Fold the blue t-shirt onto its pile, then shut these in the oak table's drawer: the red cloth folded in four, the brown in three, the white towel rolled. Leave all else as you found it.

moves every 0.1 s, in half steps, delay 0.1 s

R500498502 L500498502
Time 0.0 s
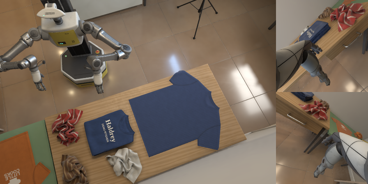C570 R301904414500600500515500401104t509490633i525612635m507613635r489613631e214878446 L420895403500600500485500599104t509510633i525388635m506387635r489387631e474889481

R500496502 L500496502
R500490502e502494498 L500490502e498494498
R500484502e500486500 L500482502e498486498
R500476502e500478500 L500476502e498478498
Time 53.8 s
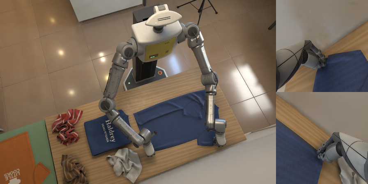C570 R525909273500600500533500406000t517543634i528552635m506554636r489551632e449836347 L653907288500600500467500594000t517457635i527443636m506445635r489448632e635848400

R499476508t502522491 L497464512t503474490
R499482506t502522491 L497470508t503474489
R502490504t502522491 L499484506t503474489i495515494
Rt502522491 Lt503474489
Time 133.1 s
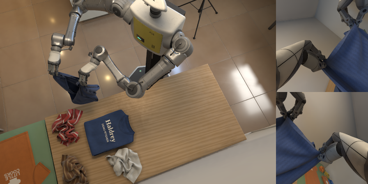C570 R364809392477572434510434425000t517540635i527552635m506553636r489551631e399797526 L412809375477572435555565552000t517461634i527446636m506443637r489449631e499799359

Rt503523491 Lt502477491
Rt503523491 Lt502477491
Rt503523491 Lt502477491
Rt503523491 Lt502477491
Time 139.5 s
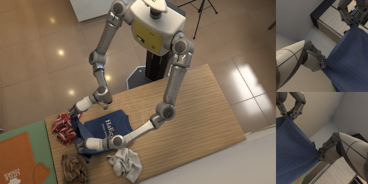C570 R402806320427564475454428448000t517540635i527552635m506553636r489551631e431821427 L418806272427564476568572487000t517460634i527446636m506444636r489449631e543798326

Rt503523491 Lt502478492
Rt503523491 Lt502478491
Rt503523491 Lt502478491
Rt503523491 Lt502478491
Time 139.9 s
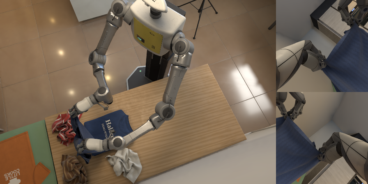C570 R402805321427564476454428449000t517540635i527552635m506553636r489551631e431821427 L418805272427564476568572487000t517460634i527446636m506444636r489449631e543797326

R496500502t503523491 L498498504t502478492
R496500503t503523491 L497498506t502478492
Rt503523491 Lt502478492
R499498506t503523491 Lt502478491
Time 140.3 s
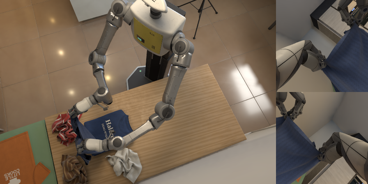C570 R402806320427564476454428448000t517540635i527552635m506553636r489551631e430821427 L418806272427564476568572487000t517460634i527446636m506444636r489449631e542797326

Rt503523491 Lt502478491
R500498504t503523491 Lt502478491
Rt503523491 Lt502478492
Rt503523491 Lt502478492
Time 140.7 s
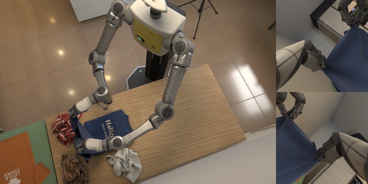C570 R401806321427564476454428448000t517540635i527552635m506553636r489551631e430821427 L418806272427564476568572487000t517460634i527446636m506444636r489449631e542798326

Rt503523491 Lt502478492
Rt503523491 Lt502478491
Rt503523491 Lt502478491
Rt503523491 Lt502478491
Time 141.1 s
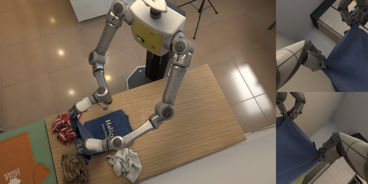C570 R401806321427564476454428448000t517540635i527552635m506553636r489551631e430821427 L418806272427564476568572487000t517460634i527446636m506444636r489449631e542798326

Rt503523491 Lt502478492
Rt503523491 Lt502478492
Rt503523491 Lt502478492
Rt503523491 Lt502478491
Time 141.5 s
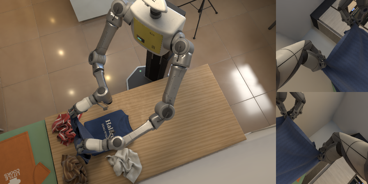C570 R401806321427564476454428448000t517540635i527552635m506553636r489551631e430821427 L418806272427564476568572487000t517460634i527446636m506444636r489449631e542798326

Rt503523491 Lt502478491
Rt503523491 Lt502478491
Rt503523491 Lt502478492
Rt503523491 Lt502478492
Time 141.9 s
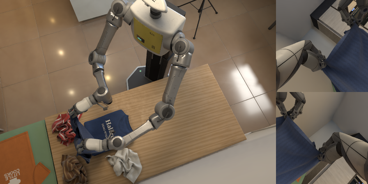C570 R401806321427564476454428448000t517540635i527552635m506553636r489551631e430821427 L418806272427564476568572487000t517460634i527446636m506444636r489449631e542798326

Rt503523491 Lt502478492
Rt503523491 Lt502478491
Rt503523491 Lt502478491
Rt503523491 Lt502478491
